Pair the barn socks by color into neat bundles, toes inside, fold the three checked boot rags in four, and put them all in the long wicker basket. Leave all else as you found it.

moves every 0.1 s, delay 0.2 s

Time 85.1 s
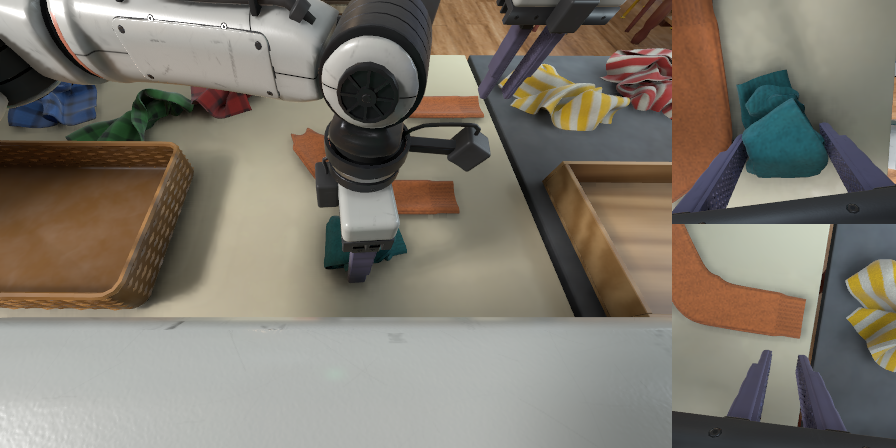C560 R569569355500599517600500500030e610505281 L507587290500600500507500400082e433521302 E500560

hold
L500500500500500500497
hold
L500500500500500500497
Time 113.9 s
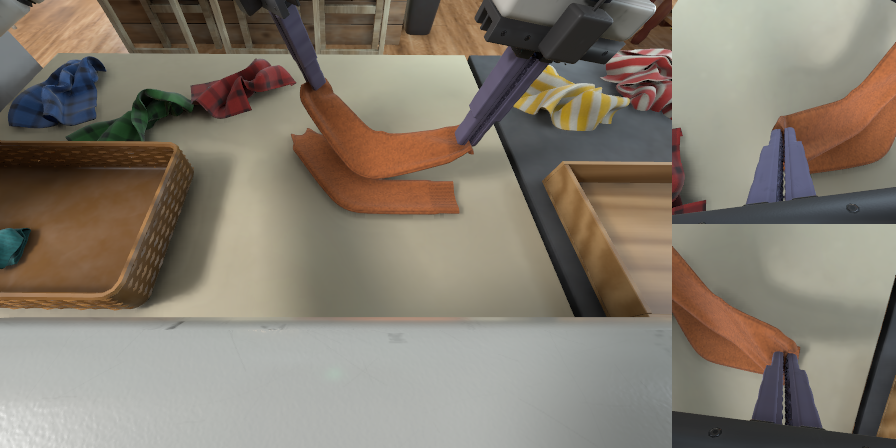C560 R544563318484599500599516499004e616502274 L491562350534594508555487417003e414523298 E500560

R489508476 L489508477
R491509480 L491509480
R493509485 L493510485
R497511493 L497512493
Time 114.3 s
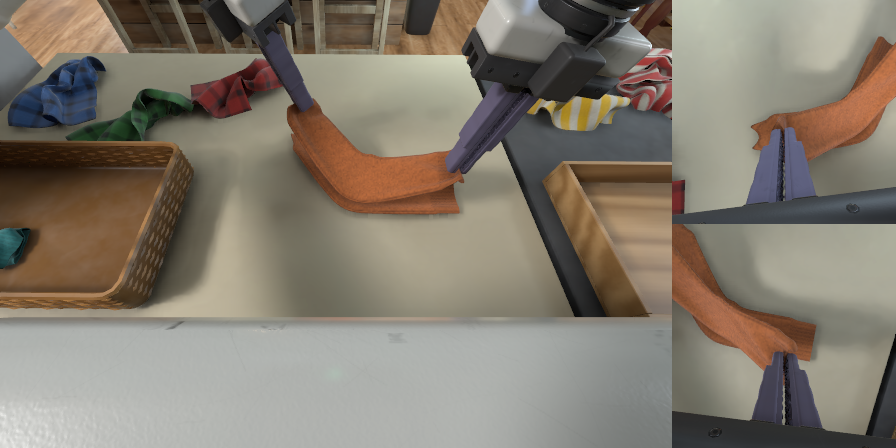C560 R540566308484599501599516499004e617503273 L487565340534594508554487417003e405526295 E500560

R500514500 L500513500
R502516503e499503502 L502515503
R502516504 L502516504
R502513504 L501514504
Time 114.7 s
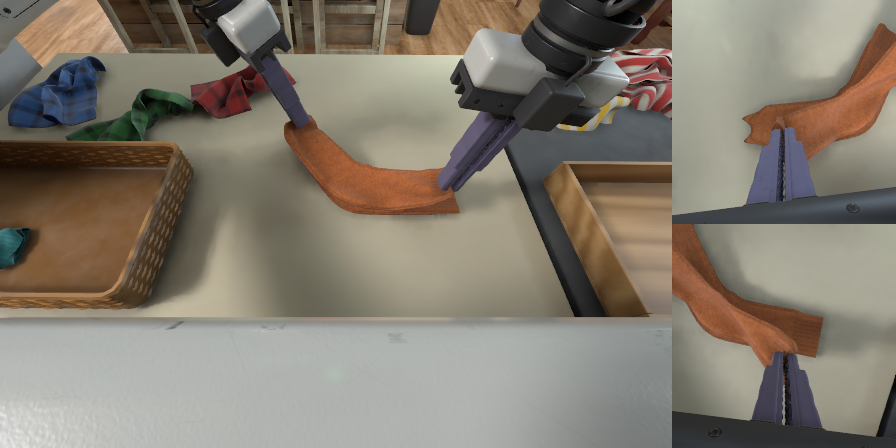C560 R539572307484599500599516499004e617504273 L486571339534594507554487417003e403529294 E500560

R502510503 L501511503
R501506502 L501506501
R500502501
hold
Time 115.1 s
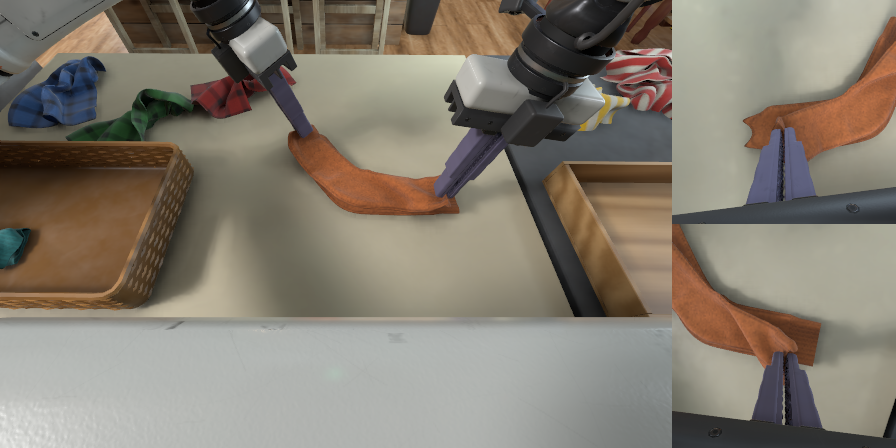C560 R540577308484599500599516499004e618506274 L487576340534594507554487417003e404532294 E500560

hold
R500502501 L500502501
R501506502 L501506502e500500500
R502509503 L502509503e502501501
R502511504 L502510504e502502501
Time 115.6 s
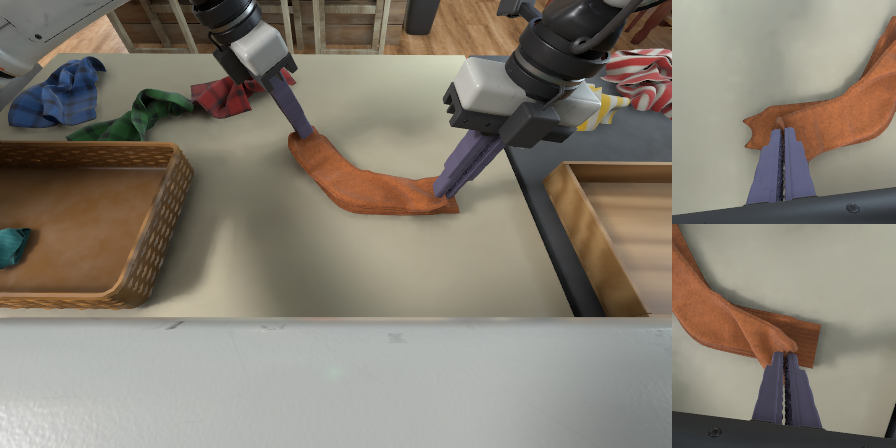C560 R540578309484599500599516499004e618507274 L487577340534594507554487417003e404532294 E500560

R502512505 L502512504
R501511505 L502511504
R502509504 L501509504
R503507503500500499510 L501507504500500500508
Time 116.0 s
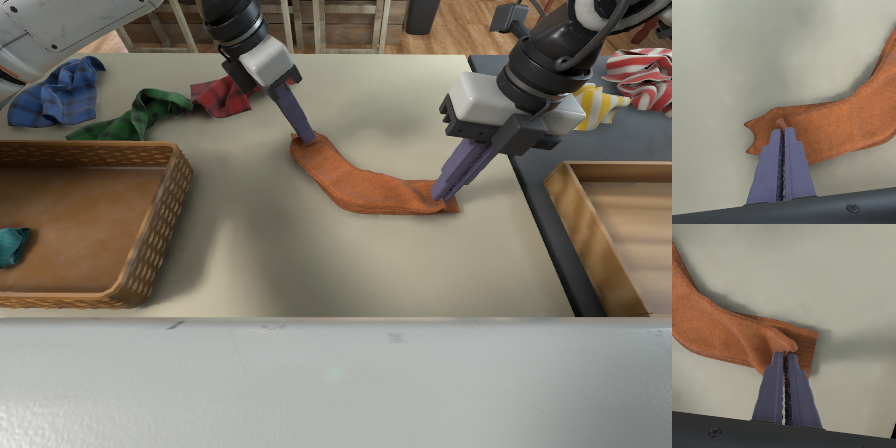C560 R541583311484599500599516499004e618509275 L488582342534594507554487417003e405533294 E500560

R503503502500500500508 L500504504
R504501500500500500520 L498502504500500500521
R505500500 L497500505
R506500500500500500522 L496500505500500500532
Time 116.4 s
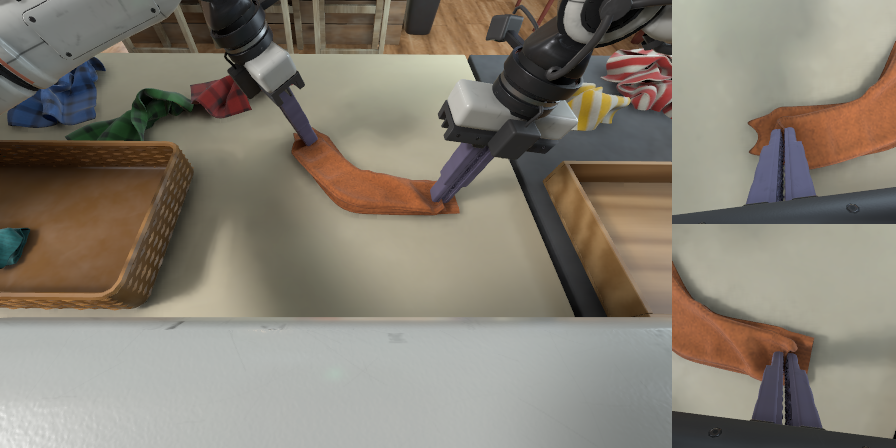C560 R542585311484599500599516499014e618510275 L488584344534594507554487417003e406534295 E500560

R506500500 L496500505
R505499500 L497499504500500501529
R505496500 L498495503497501506500
R504491500500500500503 L499491502495501511503
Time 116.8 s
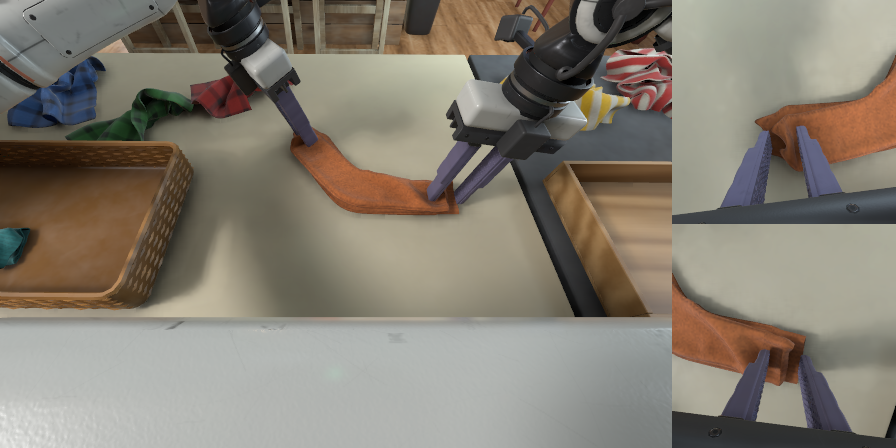C560 R545584311484599500599516500036e620510273 L486584346534594507554487417038e406534295 E500560

R504486500 L500488501495501513500
R503483500e501490495 L499486501495502513500
R503483500e501490495 L499486501494502513500
R505483500e501495496 L500489501494501513500
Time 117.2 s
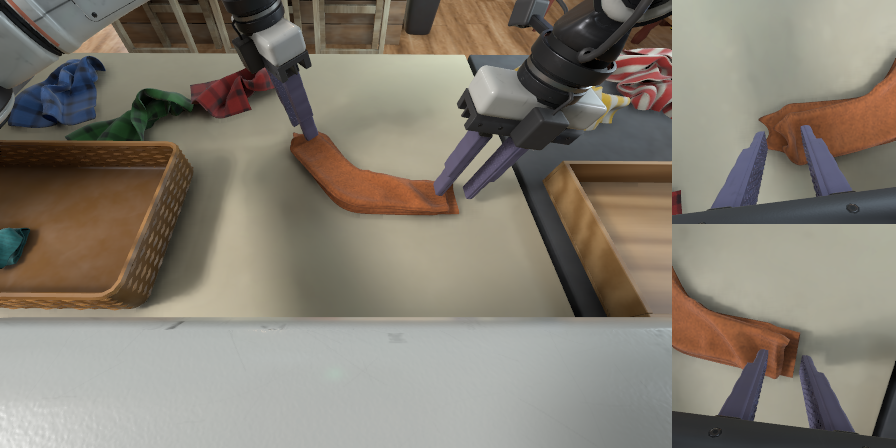C560 R546579311484599500599516499039e621508271 L486579347517599498554489417041e418527300 E500560

R511484501500500499500 L500494501497501509500
R516485502500500498500 L500498500500500503503
R521486502500500497500
R525486502500500497500
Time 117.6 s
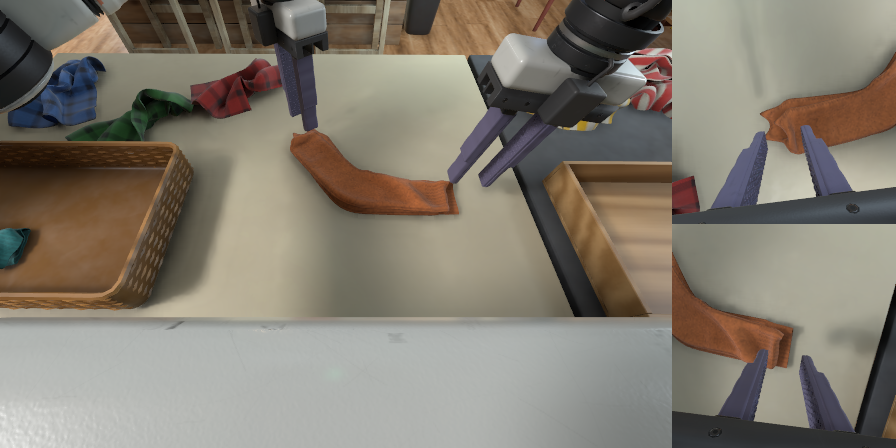C560 R551572312485599500599515500039e622507269 L486576347504600493554492416041e428522302 E500560

R528486502500500498500
R528486503500500498500
R527487503500500497500
R525489503499500497500
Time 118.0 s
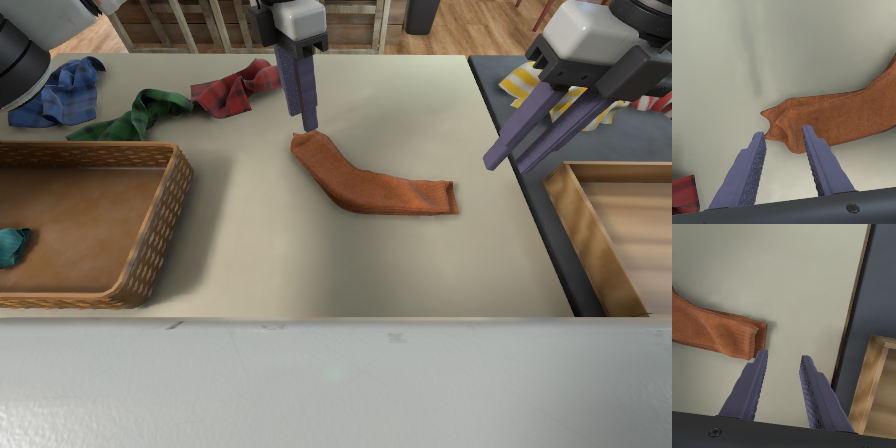C560 R563566313488599500599512499039e626508263 L486576347504600493555492417044e428522302 E500560

R521491503500500497500e502497494
R516493502500500497500e501495495
R509496501
hold
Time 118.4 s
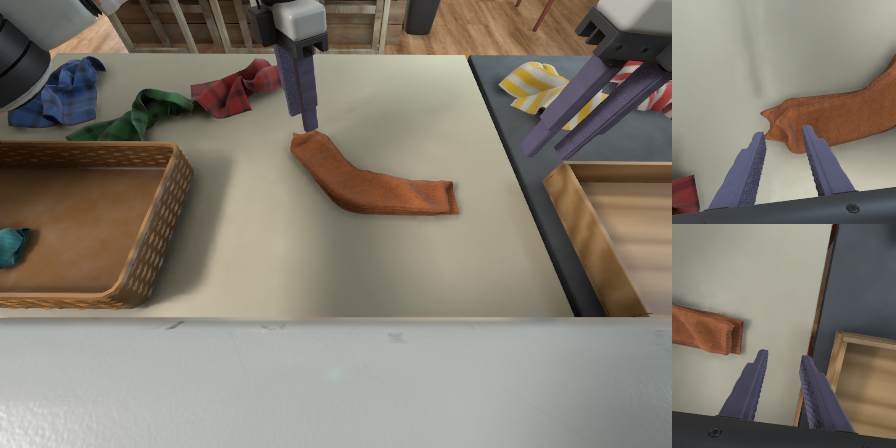C560 R572561314492600500600508500039e627507260 L486576347504600493555492417044e428522302 E500560

hold
hold
L502506500
L504513500
L504518499501500501500
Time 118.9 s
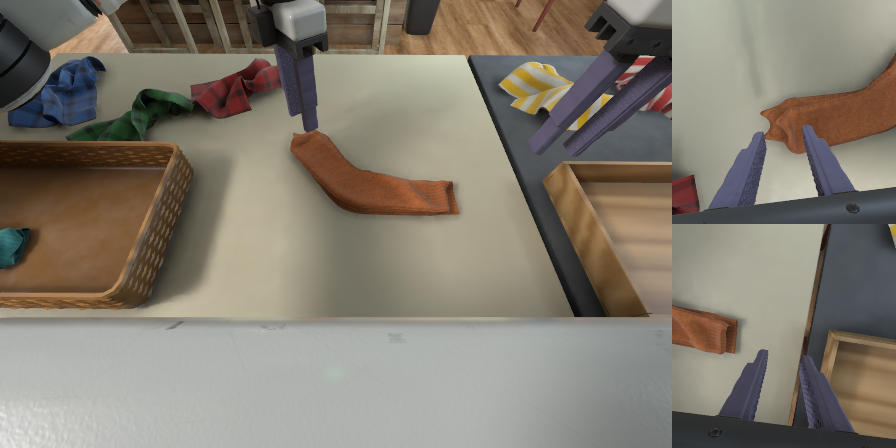C560 R573561314493600500600507500039e627507260 L486576347504600493555492417044e428523302 E500560

L503518499
L502515500
L501511501
L500508500
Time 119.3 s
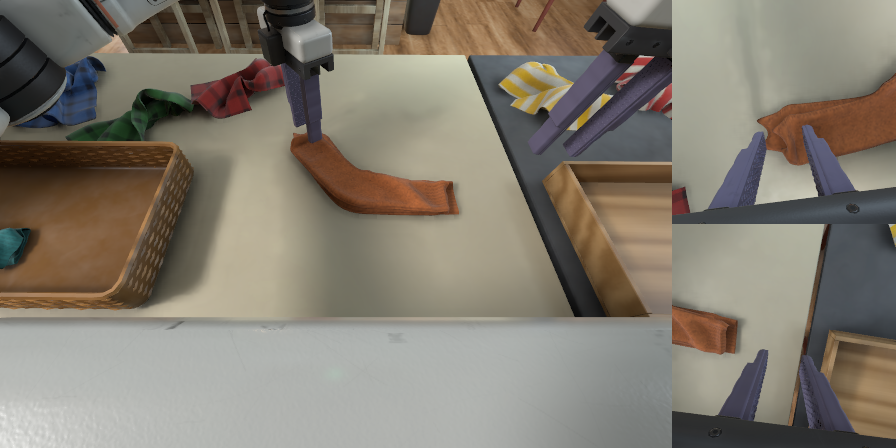C560 R573561314493600500600507500039e627507260 L487584347504600494555493417044e428527302 E500560

L500506500
L500504500
L500503500500500500494
L501503498499500499500
